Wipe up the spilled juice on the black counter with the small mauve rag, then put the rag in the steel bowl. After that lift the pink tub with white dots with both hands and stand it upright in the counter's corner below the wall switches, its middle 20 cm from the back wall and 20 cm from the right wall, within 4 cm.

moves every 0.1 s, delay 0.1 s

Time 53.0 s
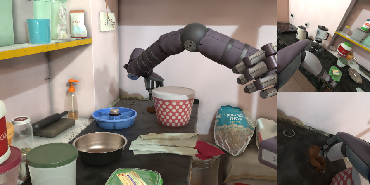C513 R515589615502599512561489578000t515559633i520540637m505539634r488554634l473545621e550513513 L553519374445554564577504563114t515524637i521391641m504391641r487390636l472389618e688468381

R474477482t500490503i501502503m499507506
R482484487t500488503i501502503m499508506l500503500
Rt499488503i502503503m499509507
Rt498484504i502506504m499511507
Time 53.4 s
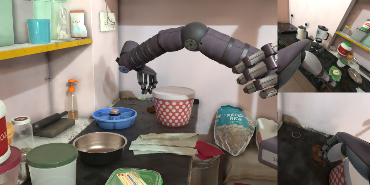C513 R507583610502599512561489578000t515555633i521539639m504538634r488556635l473549621e550513512 L553519374445554564577504563114t515524637i521391641m504391641r487390636l472389618e688468381

Rt498485503i502506504
Rt497487503i502506504m498511507
hold
Rt496489503i503506504
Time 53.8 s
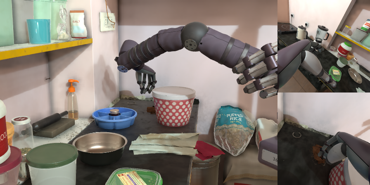C513 R507583610502599512561489578000t515553632i522540641m504538634r488556635l473549621e550513512 L553519374445554564577504563114t515524637i521391641m504391641r487390636l472389618e688468381

Rt503514486i503508504m499512504r500510500l501507499
Rt504514487i502509503m500510501r501511500l502510501
Rt504513489i501509503m500509500r501511500l501511501
Rt504506496i500509502m501510501r500512501l500512502
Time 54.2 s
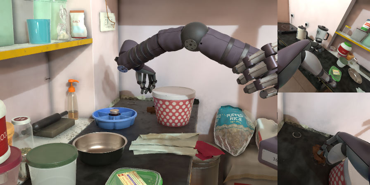C513 R507583610502599512561489578000t516563622i525550645m504548636r488567635l474558621e550513512 L553519374445554564577504563114t515524637i521391641m504391641r487390636l472389618e688468381

Rt504504498i500509502m500512503r499512501l499511501
Ri499509501m500512503r499511500l499511500
Rt504503499i498509501m500512502l499511500
Rt504502499i498509500m500512501l499511499
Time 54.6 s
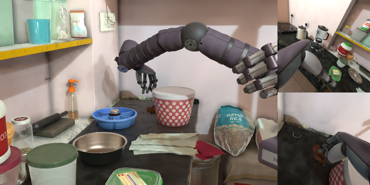C513 R507583610502599512561489578000t516566622i525559646m504563640r487580636l473572622e550513512 L553519374445554564577504563114t515524637i521391641m504391641r487390636l472389618e688468381

Ri497509500m500512501l499511499
Rt505500500i496509499m500512501
Rt504500500i496509499
Ri498508498m500505500
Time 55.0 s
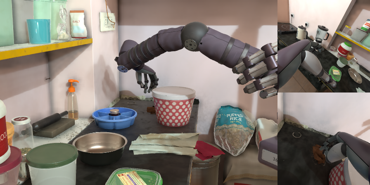C513 R507583610502599512561489578000t521566622i521570646m504578641r487581636l472583621e550513512 L553519374445554564577504563114t515524637i521391641m504391641r487390636l472389618e688468381

Ri500508498
Ri501508498
Ri501507498
Rt495476515i500503498
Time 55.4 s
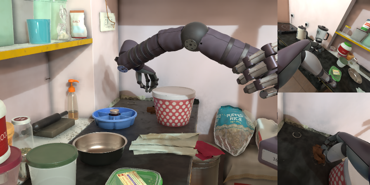C513 R507583610502599512561489578000t521567621i521580643m504580641r487581636l472583621e550513512 L553519374445554564577504563114t515524637i521391641m504391641r487390636l472389618e688468381

Rt494467516i500499498
Rt494467513
Rt495468506i500499499
Rt496474503
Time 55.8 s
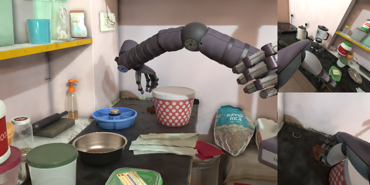C513 R507583610502599512561489578034t514530638i521579641m504580641r487581636l472583621e550513512 L553519374445554564577504563114t515524637i521391641m504391641r487390636l472389618e688468381

hold
hold
hold
hold
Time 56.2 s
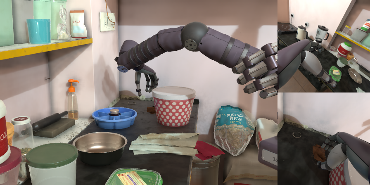C513 R507583610502599512561489578053t511512640i521579641m504580641r487581636l472583621e550513512 L553519374445554564577504563114t515524637i521391641m504391641r487390636l472389618e688468381

hold
R506503503t504499500i500499500r500495500l500495500
R512508508499500501500t504504500i500497500m500498500
R521515514497500502500t503500500i500499500m500499500
